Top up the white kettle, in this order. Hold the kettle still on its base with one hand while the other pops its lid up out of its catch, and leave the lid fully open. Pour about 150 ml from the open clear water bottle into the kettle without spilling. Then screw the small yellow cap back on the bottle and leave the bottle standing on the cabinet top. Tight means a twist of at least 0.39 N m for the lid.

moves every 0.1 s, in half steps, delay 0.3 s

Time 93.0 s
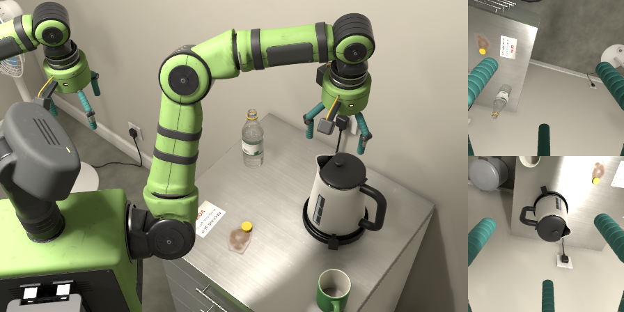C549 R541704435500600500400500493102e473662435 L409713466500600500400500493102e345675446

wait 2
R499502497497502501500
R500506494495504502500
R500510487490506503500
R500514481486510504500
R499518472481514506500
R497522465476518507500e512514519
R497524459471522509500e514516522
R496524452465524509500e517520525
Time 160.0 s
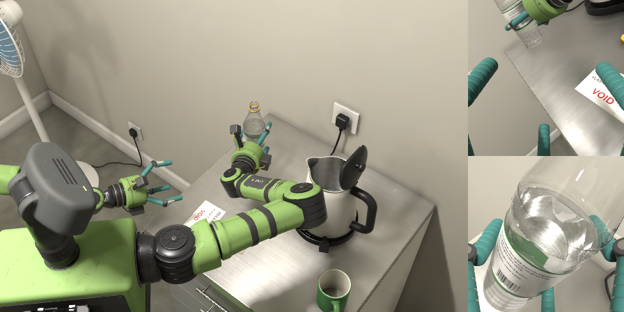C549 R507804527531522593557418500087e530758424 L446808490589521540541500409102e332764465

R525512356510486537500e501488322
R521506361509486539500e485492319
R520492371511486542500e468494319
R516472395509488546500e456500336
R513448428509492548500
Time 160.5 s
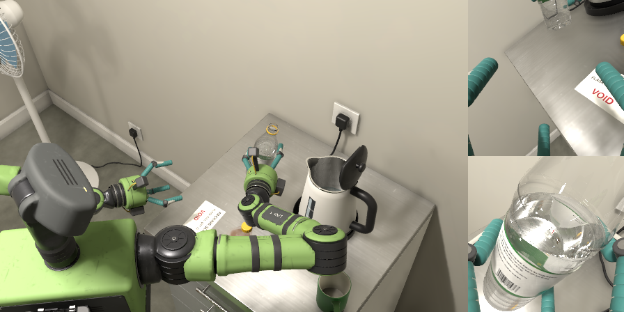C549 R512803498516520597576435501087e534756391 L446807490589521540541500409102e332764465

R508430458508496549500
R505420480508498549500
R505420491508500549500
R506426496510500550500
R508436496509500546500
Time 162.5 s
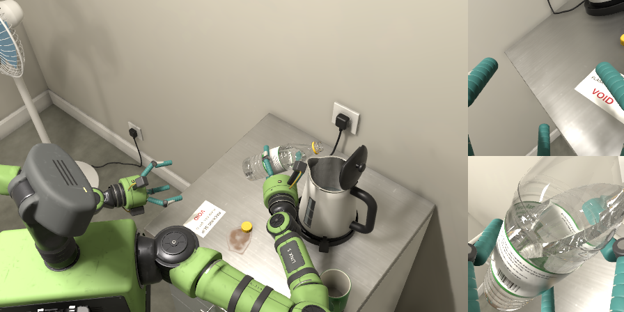C549 R515780484499510599600504501087e522760359 L446808490589521540541500409102e332764465

R489500500508500539500
R491496501504500531500
R491492501504500525500
R492490499503500520500
R492488499504500518500
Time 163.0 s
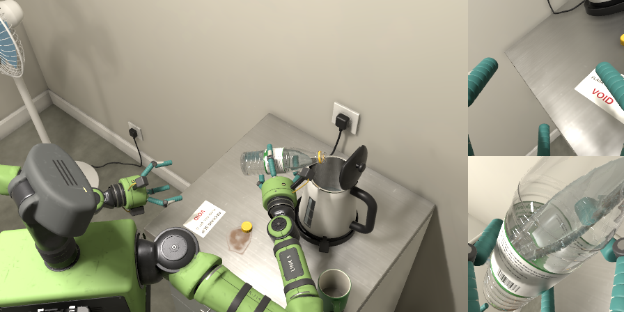C549 R514781484497504600595530501087e519770358 L446808490589521540541500409102e332764465

R494488500504500518500
R494488500502500518500
R494488500502500518500
R496490501
R497494501502500507500
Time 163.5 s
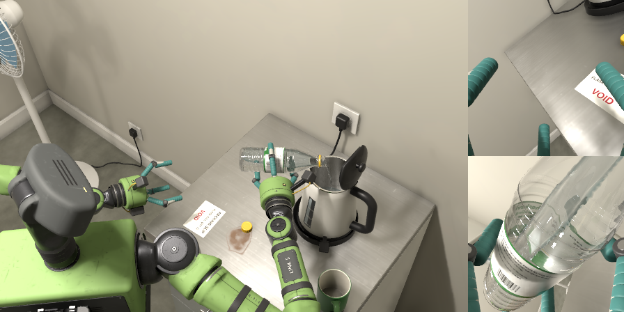C549 R512779484497502600590543502087e518773358 L446807490589521540541500409102e332764465

R500496500
hold
hold
hold
hold
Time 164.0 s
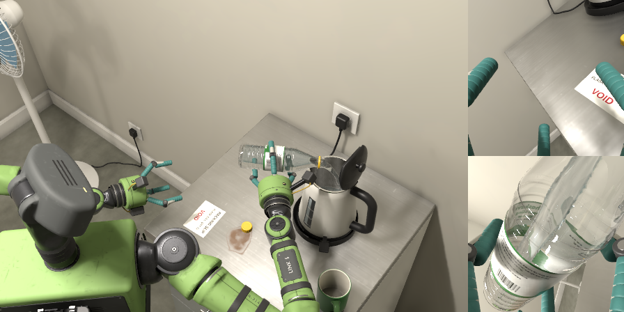C549 R512778485497500600587549503087e518773358 L446808490589521540541500409102e332764465

hold
hold
hold
hold
hold
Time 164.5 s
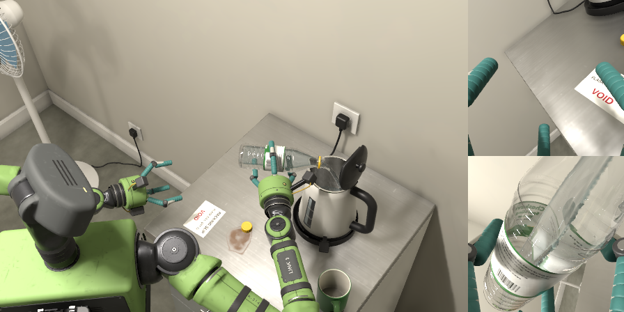C549 R512778485497500600587549503087e518773358 L446808490589521540541500409102e332764465

hold
hold
hold
hold
hold
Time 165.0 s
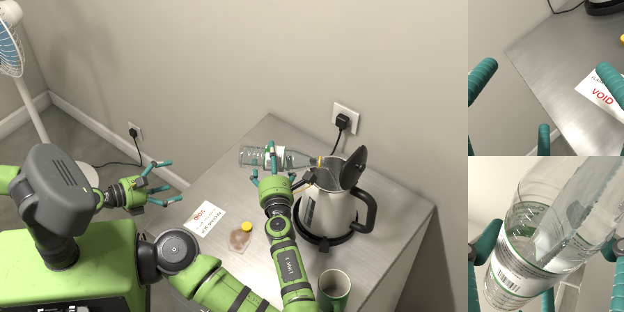C549 R512778484497500600587549503087e518773358 L446807490589521540541500409102e332764465

hold
hold
hold
hold
hold
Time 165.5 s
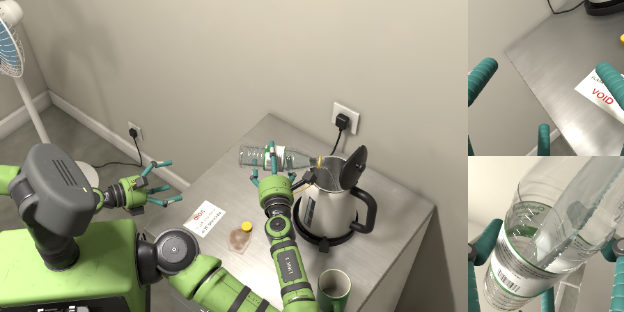C549 R512778484497500600587549503087e518773358 L446807490589521540541500409102e332764465

hold
hold
hold
hold
R501504498498500493500
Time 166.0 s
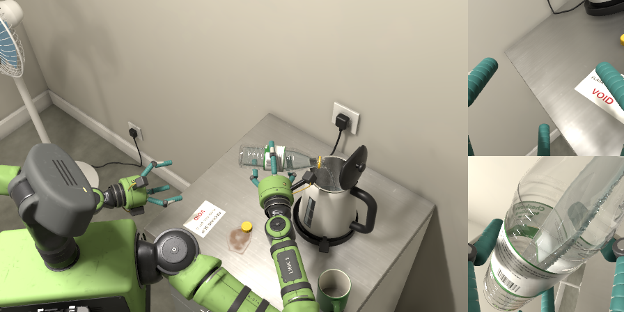C549 R512778484497500600587549503087e518773358 L446807490589521540541500409102e332764465

R503510499497500484500
R507514498495500471500
R511516498493500459500
R513510498492500455500
R511502498491500452500
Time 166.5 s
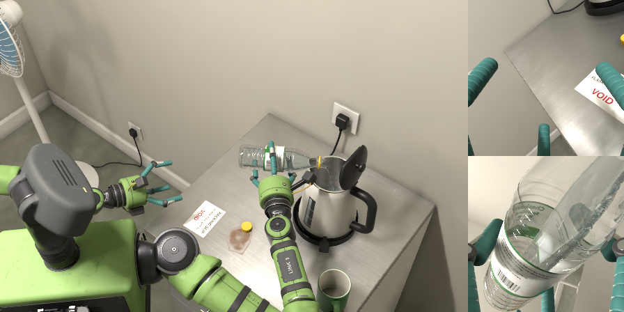C549 R512779484497501600589545502087e518772358 L446807490589521540541500409102e332764465

R510496497492500451500
R507496498492500451500
R509498499491500452500
R509502499494500458500
R507502498496500469500
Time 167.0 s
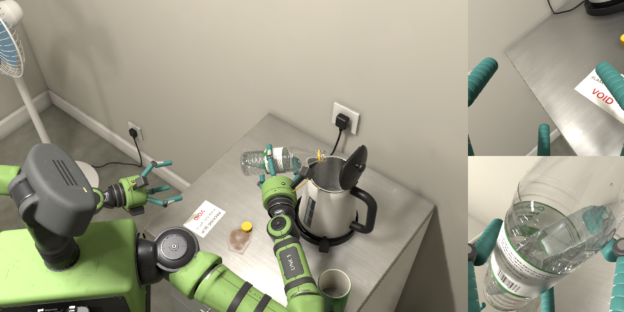C549 R515780484498508600599512501087e521763358 L446807490589521540541500409102e332764465

hold
R503500499
hold
hold
hold
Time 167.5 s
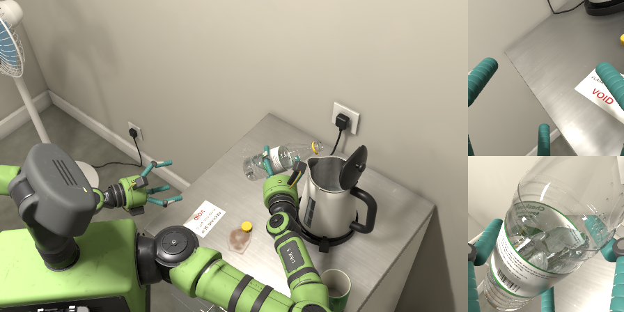C549 R516781484500511599600493500087e522756360 L446808490589521540541500409102e332764465

hold
hold
hold
hold
R498510499497500490500
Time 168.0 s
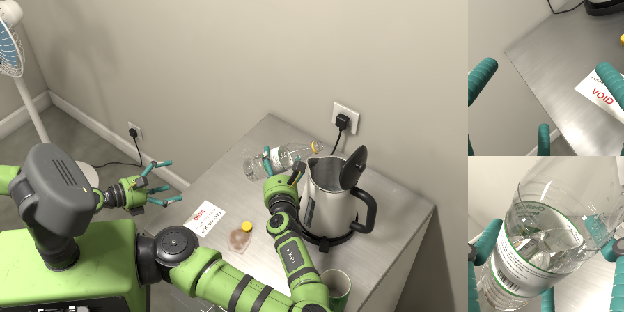C549 R516781484501512599600492500087e522757360 L446807490589521540541500409102e332764465

R496522501496500482500
R492540499494500468500e509492516
R489552500493500459500e514492526
R491566501491500452500e517500531
R491578501490498450500e520500539
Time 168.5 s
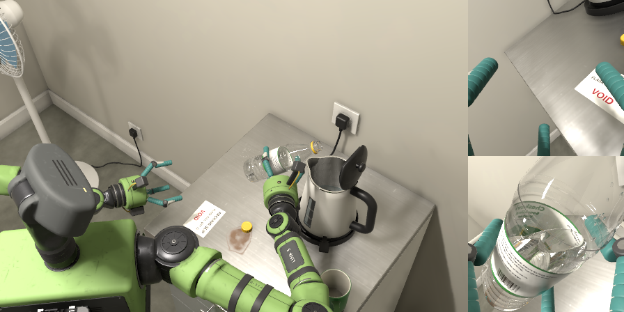C549 R516783484501513599599487500087e523755361 L446807490589521540541500409102e332764465

R487584506492496451500e524506551
R480580514494490451500e527508561
R465564528497482454500e528512571
R449544542500474458500
R435524553502466463500
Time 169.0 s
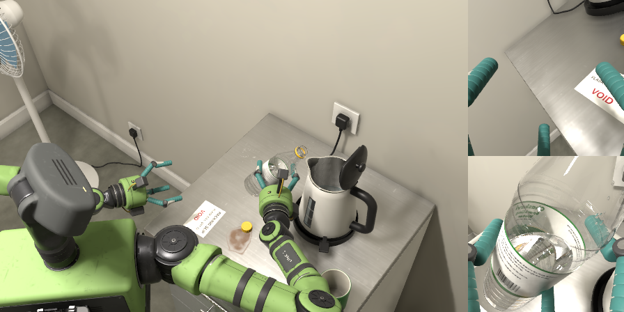C549 R514796484505517598590457503087e527756369 L446807490589521540541500409102e332764465

R426510561503462467500e525496591
R422500564504458470500e521492590
R420496565504458472500
R419492567506458472500
R417492566506458472500
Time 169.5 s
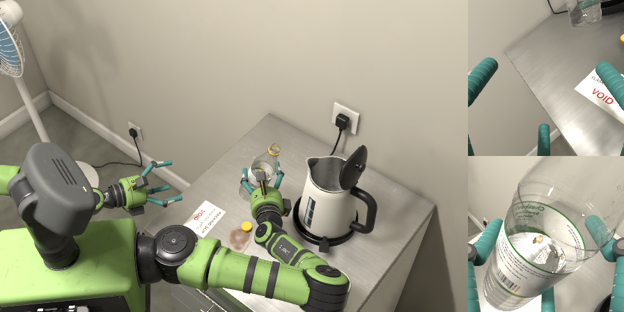C549 R503804493491517598573434518087e533757385 L446807490589521540541500409102e332764465

R417498568506456470500
R417506566504456470500
R431526556502462475500
R449544543502472482500
R470558525501484490500
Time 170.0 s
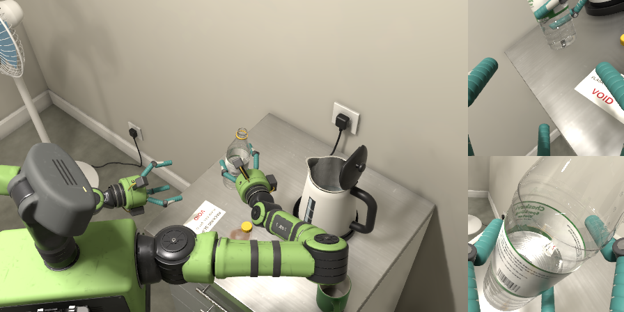C549 R488803507466517592551421533087e534757403 L446807490589521540541500409102e332764465

R483562511
R493556502
R498544499
R501528498
hold
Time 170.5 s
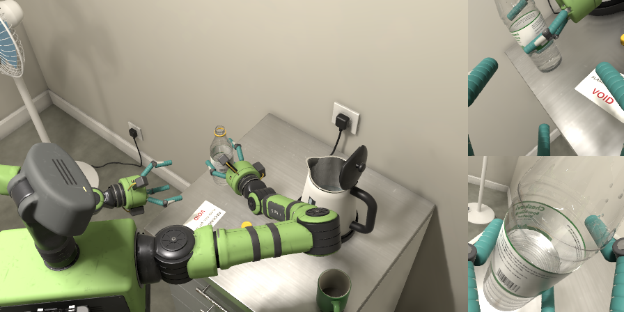C549 R479812514454520586537416539087e532758417 L446808490589521540541500409102e332764465

hold
hold
hold
R500504500499500497514
hold
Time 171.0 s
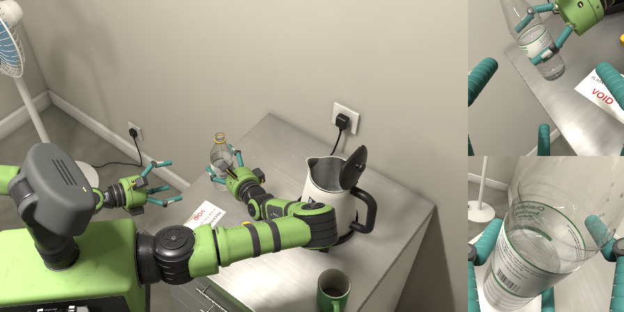C549 R479816514454520587536415539087e532759419 L446807490589521540541500409102e332764465

R500502500
hold
R501498496
R512494477
R527488452
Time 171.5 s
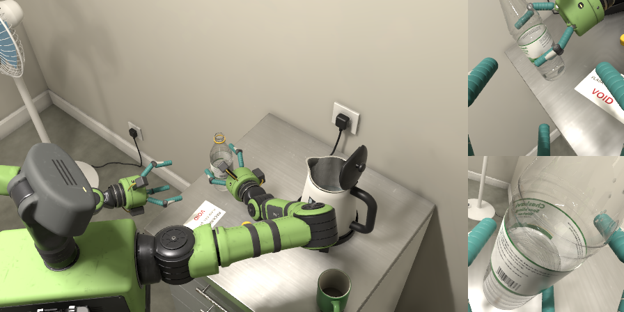C549 R479817514454521586535415539101e532759419 L446807490589521540541500409102e332764465

R546480418498500499500
R561474399494504498500
R572472404479512493500
R576474423465520486500
R561478447461520484500
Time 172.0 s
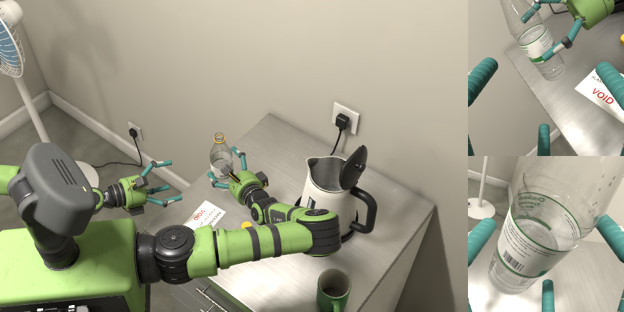C549 R483815506455522586535415540101e534757406 L446808490589521540541500409102e332764465

R542486464466516488500e494440458 Le499500502
R526492475473512493500e496416505
R521498482475512491500e497396533
R522498486475512491500e494396542
R522500486474512491500 L503502503
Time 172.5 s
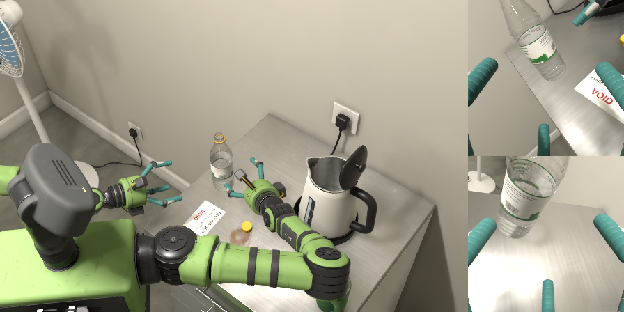C549 R496810493466541585534422552101e533751387 L445807490589521540541500409102e332764465

R522500485472512490500 L511504512
R520502484470512489500 L520506522e520504505
R520504484467512491500 L526508528500502500500e528510506
R519508481463512489500 L537512540e534516506
R516512478455512489500 L550516556500504500500e549532505
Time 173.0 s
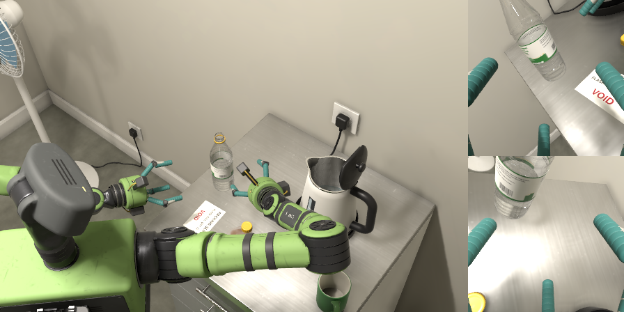C549 R500810490475556579535429562101e531731395 L446808491589521540541500409102e333765465

R514518473448512486500 L563518569500504500500e559544502
R504524472440510485500 L563518567500504500500e560550498
R495528471440506485500 L552518556e553546495
R486524474449502488500 L532512537500502500500
R485518476460500492500
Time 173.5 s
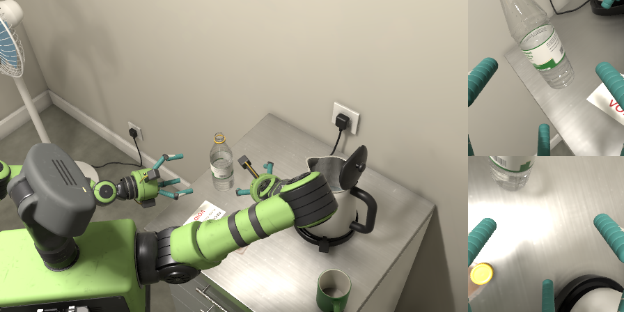C549 R504812485487578562536446576101e519709413 L455810500590521538539500408102e342771466

R486512478470498494500
R485510478473496497500
R486510480476496496500e469492534
R478508471468492493500e479494522
R472504454460486488500e485494514
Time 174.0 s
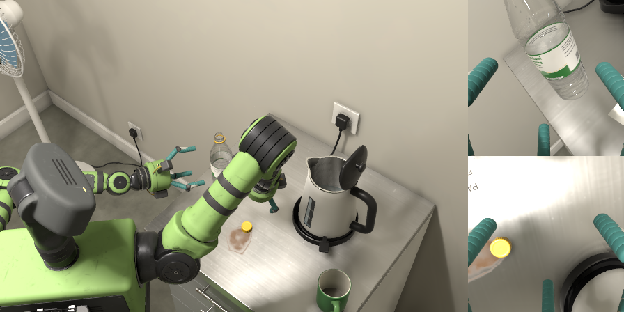C549 R502816481493593535534469589101e504700430 L461812506591521537537500407102e346775465

R466498439454480486500e488494509
R469492438457480485500e490494503
R477490452468484489500e496496499
R487492470481490493500e499498497
Re501500498
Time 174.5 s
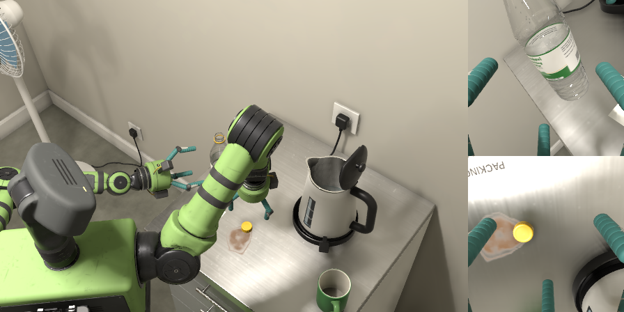C549 R497817473496599512525490596101e500699433 L461812506591521537538500407102e347775465

hold
hold
hold
R499516502500500500460e509512510 L519506507
R499532502500500500460e514524520 L541510516
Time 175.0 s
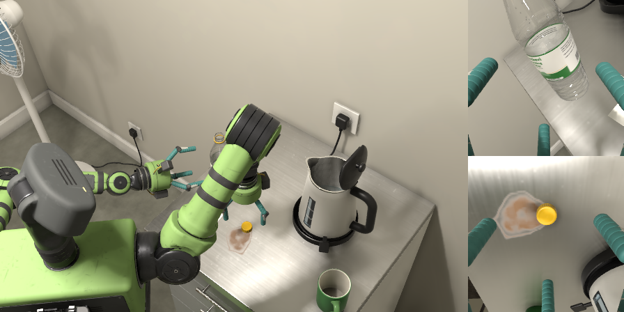C549 R494816468500600500519500598101e500698433 L461812506591521537538500407102e347775465

R501554503500500500460e518538534 L565516525
R503566503500500500474e516546544 L578518532
R501568504e516550546 L580518530
R499562504e515548541 L574516530
R498550499e513540530 L561514526
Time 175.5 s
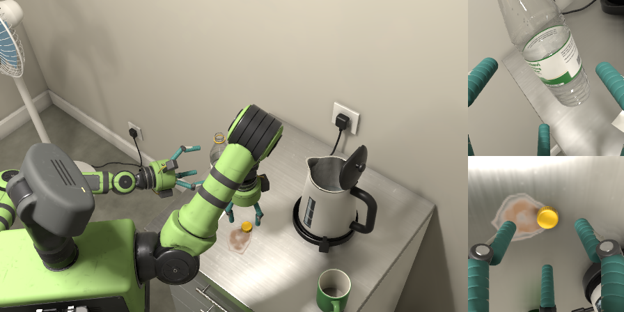C549 R494822468500600500519500598056e502703437 L469814509591521536537500407102e355780463

R500538500e509530522 L544514520
Re504518512 L528512512
R500512500
hold
hold
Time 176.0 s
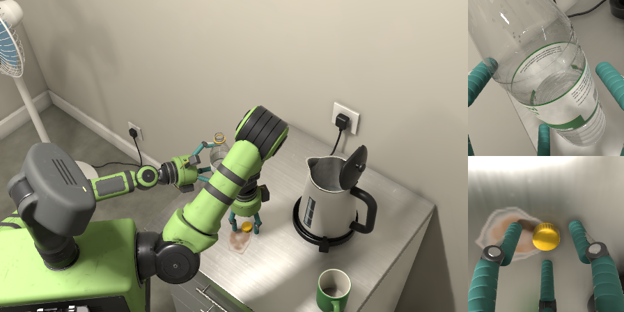C549 R494831469500600500519500598056e505710443 L480816513591521536537500407102e370790456

hold
hold
R500500500500500500460 L500500500500500500460
R500500500500500500460 L500500500500500500460
R500500500500500500460 L500500500500500500460
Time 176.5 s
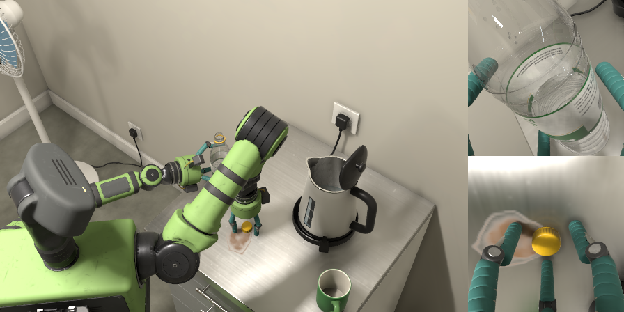C549 R494832469500600500519500598056e504711443 L481817514591521537538500407102e371791456

R500500500500500500460 L500500500500500500460
R500500500500500500490 L500500500500500500490
R500500500500500500490 L500500500500500500490
R500496500500500500490 L500500500500500500490
R500472500e525494464
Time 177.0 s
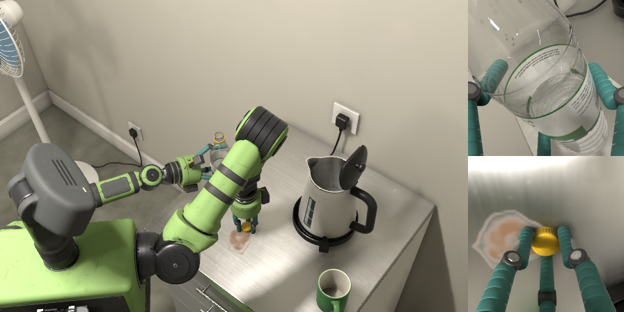C549 R494832469500600500519500598030e504711443 L481817514591521537538500407086e371791456

R501444503500498500500e546488429
R497408508500490500500e567490394
R495384513500480500500e561490386
R489374526500462500500
R486378535498448499500
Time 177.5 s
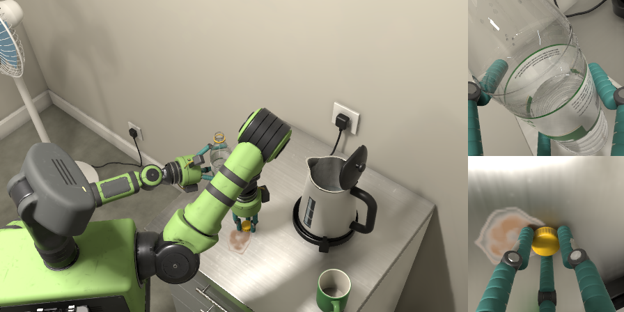C549 R494828469500600500519500598030e509709435 L481817514591521537537500407086e371791456

R480388544498438499500
R480398546498432499500
R479406548498430499500
R482410547500430500500
R481412548499430502500
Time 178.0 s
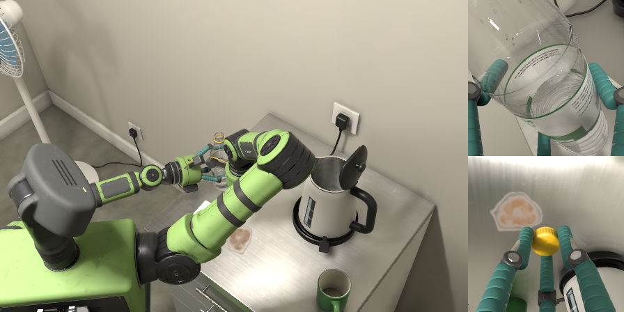C549 R492803475500600501486499599030e515707422 L481817514591521537538500407086e371791456

R481414548499430502500
R478414550499430502500
R478418550500430500500
R476424555500430500500
R473436565500430500500
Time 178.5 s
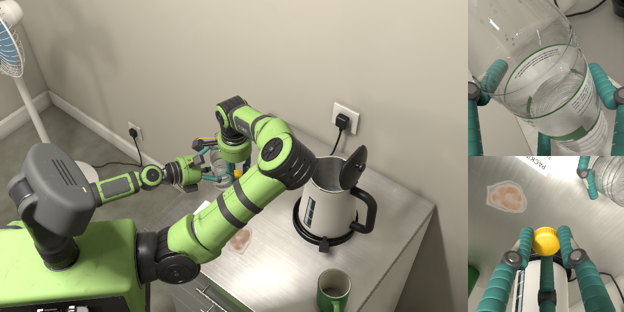C549 R488787484500600500446500584030e515708423 L481817514591521537538500407086e371790456

R467456582500432500500
R461478594500432500500e455512586
R461496592500442500500e457522587
R465506581502452501500e467530575
R479508554502470501500e481524548
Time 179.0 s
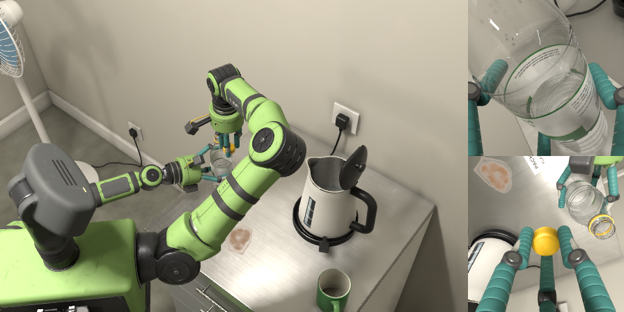C549 R484774496500600500414500551030e508707434 L481817513591521537538500407086e371790456

hold
hold
hold
hold
R499508502
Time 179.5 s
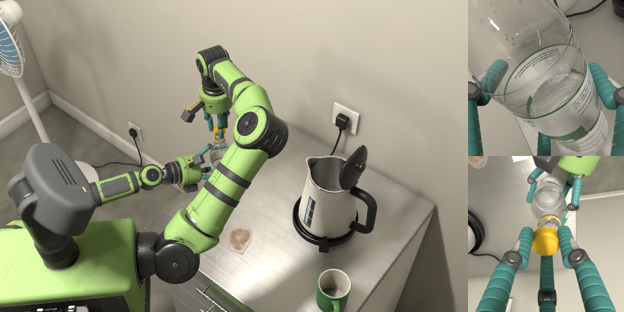C549 R478775509500600500404500528030e504711444 L481817514591521537538500407086e371790456

R499514502
R499522504
R499526504
R499528502
R499526502
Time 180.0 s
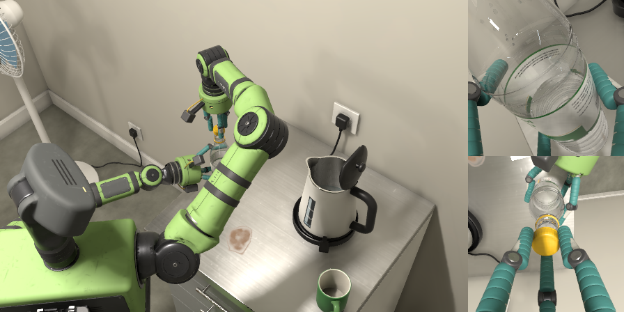C549 R478776509500600500404500527030e504711444 L481817514591521537538500407086e371790456

R500522500
R500518500
hold
hold
hold
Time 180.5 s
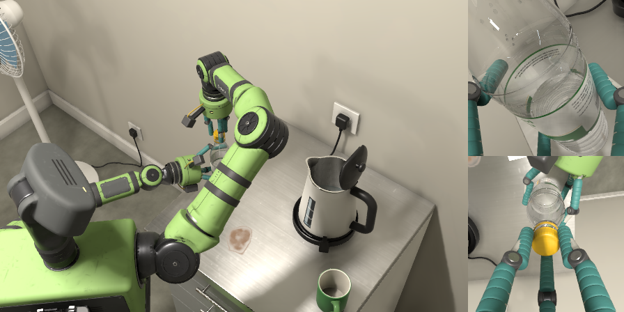C549 R478781509500600500404500527030e504712445 L481817514591521537538500407086e371791456

R502508501500524500500
R502508501500550500500e502502501
R502508501500588500500e500500500
R500508500500616500500e504506501
R502508501500636500500e501504503
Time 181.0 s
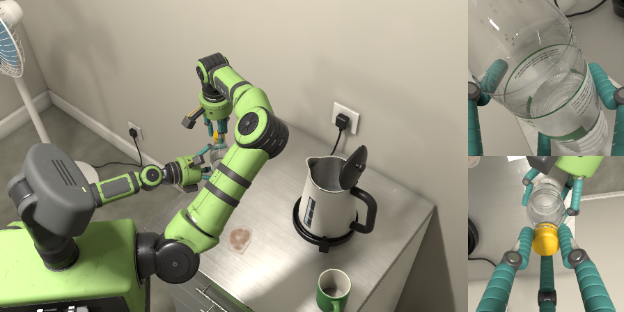C549 R478781509499600500407499536030e504712445 L481817514591521537538500407086e372791456

R500508500500644500500e501504503
R502508501500648500500e499502502
R502508501500650500500e501504503
R502508501500650500500e499502502
R502506501500650500500e501504503
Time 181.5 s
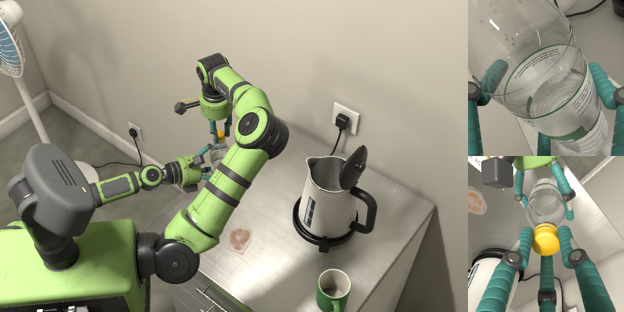C549 R478781509500600500455499590030e504713445 L481817514591521537538500407086e371791456

R500506500500650500500e499500502
R500506500500650500500e501502503
R500506500500650500500e499500502
R500506500500650500500e501504503
R500506500500650500500e499502502
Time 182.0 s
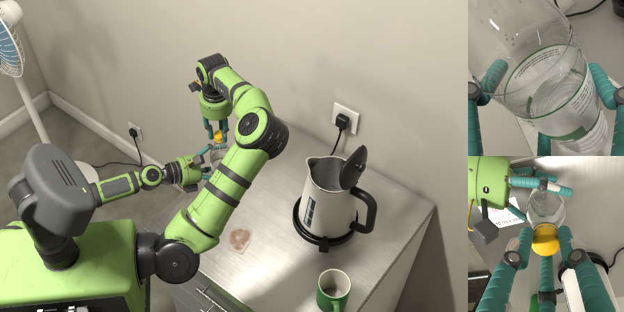C549 R478781509500600501551499586030e504713445 L481817514591521537538500407086e371791456

R500506500500650500500
R502506501499650502500e499500502
R502504501499650502500e499500502
R500504500500650500500e504506501
R500504500500650500500e501502503
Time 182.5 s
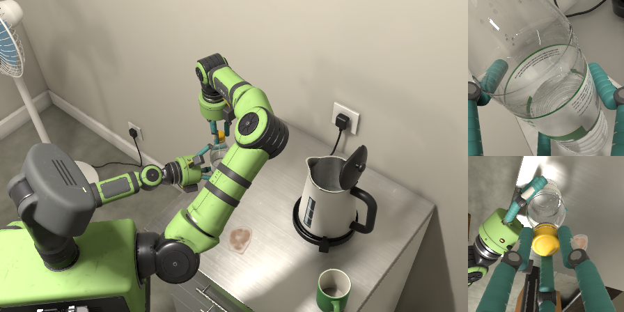C549 R478781509500600500600500495030e504712445 L481817513591521537537500407086e371791456

R500504500500650500500e504504501
R500504500500650500500e500500500
R500504500500650500500e502504501
R500504500500646500500
R500504500500632500500e504506499
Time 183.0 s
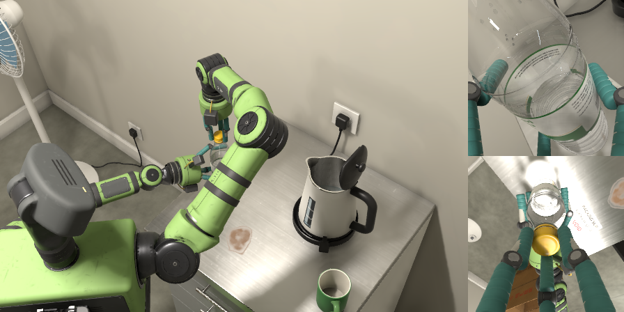C549 R478781509500600500559500419030e504712446 L481817513591521537537500407086e371791456

R500502500500614500500
R501502503502594501500 L499500502
R501502503502574501500
R501502503502552501500
hold
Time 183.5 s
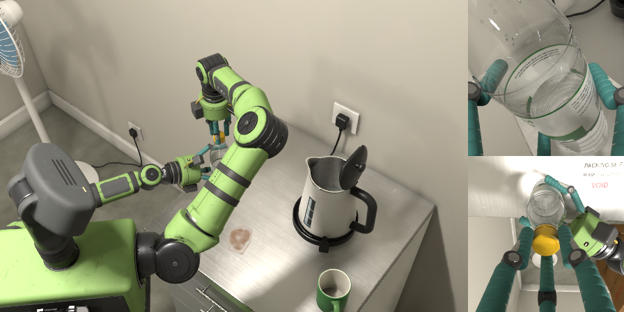C549 R478781509500600499476499403030e504713445 L481817513591521535536500407086e371791455

hold
hold
hold
hold
R501502503501506498526 L501500504503494499516
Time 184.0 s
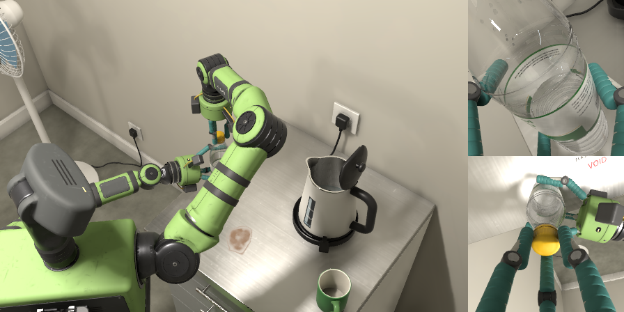C549 R478781509499600499453499412030e503712445 L481817513591521534535499406086e371791456

L501500504
hold
hold
R500500500
hold
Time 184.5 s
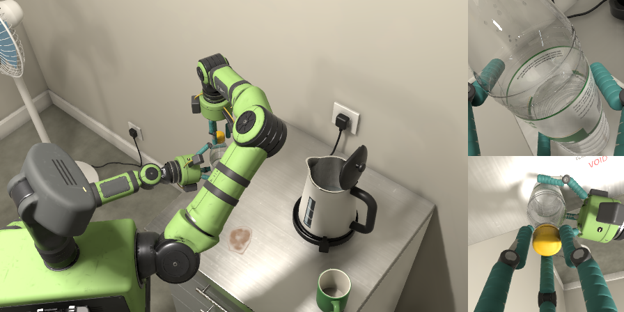C549 R478782509500600500451500413053e503712445 L481816513591521536537500407102e371791456

R500486500e505502498 L491498497
R500462500 L472492488
R492436487 L446486479
R479418463 L420482468
R469416444 L401476461
